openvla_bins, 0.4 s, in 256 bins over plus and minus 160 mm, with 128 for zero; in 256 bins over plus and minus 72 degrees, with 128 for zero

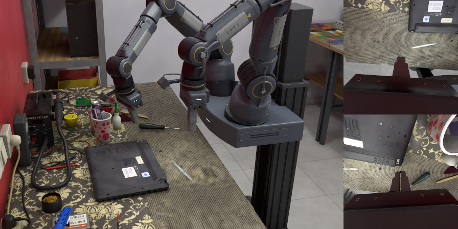R -135 19 1516, 20 81 54, -59 -34 73, 3. L 58 36 1183, 0 92 40, -24 -39 89, 0. Base. Camera 747, 1 -91 -41

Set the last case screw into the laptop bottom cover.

122 181 91 128 131 129 0 128 128 128 128 128 128 0 128 128 128
